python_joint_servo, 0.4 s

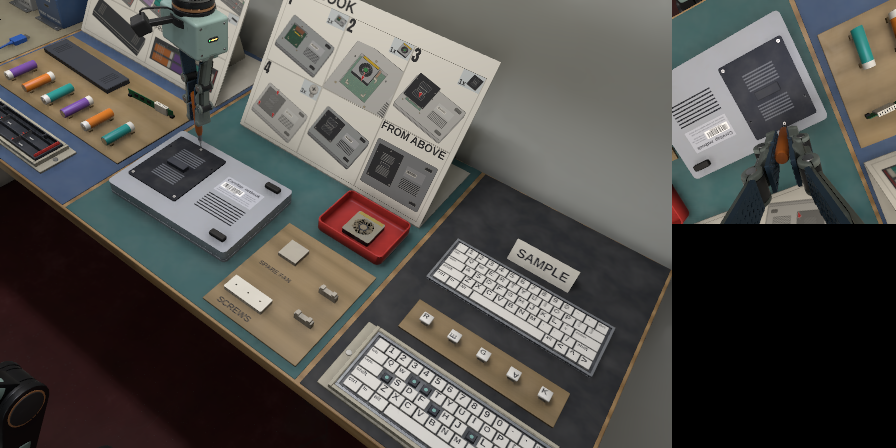R joints 12 46 25 85 -21 58 -152, 579 41 114, -6 -1 -100, 16 99 -2, 11. Torso joints 370. Base. Camera 21 -596 739, 59 35 -73, 59 -80 9
arm.servo_j([0.205, 0.798, 0.430, 1.479, -0.363, 1.011, -2.657])
arm.gripper.move(0.011)
torso.move(0.370)
base.move(0.000, 0.000, 0.000)

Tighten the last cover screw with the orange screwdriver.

arm.servo_j([0.212, 0.817, 0.433, 1.465, -0.356, 1.021, -2.670])
arm.gripper.move(0.006)
